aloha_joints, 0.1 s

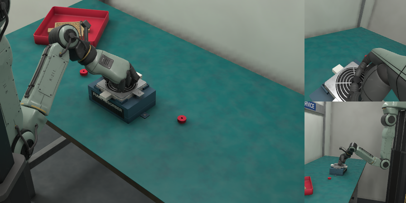R joints 9 -5 126 -38 -96 85, 476 -188 79, 39 -8 -92, -15 -99 2, 9, tips 22 36 128, 24 74 131, 8 54 75, -13 52 67. Torso joints 695. Base. Camera -693 -530 992, 76 16 -63, 21 -98 1
[0.149, -0.093, 2.206, -0.671, -1.676, 1.483, 0.07, 0.022, 0.036, 0.128, 0.024, 0.074, 0.131, 0.008, 0.054, 0.075, -0.013, 0.052, 0.067, 0.695, 0.000, 0.000, 0.000]

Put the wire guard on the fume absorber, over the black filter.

[0.149, -0.091, 2.207, -0.671, -1.679, 1.481, 0.09, 0.022, 0.033, 0.128, 0.023, 0.076, 0.131, 0.008, 0.054, 0.075, -0.013, 0.052, 0.067, 0.695, 0.000, 0.000, 0.000]
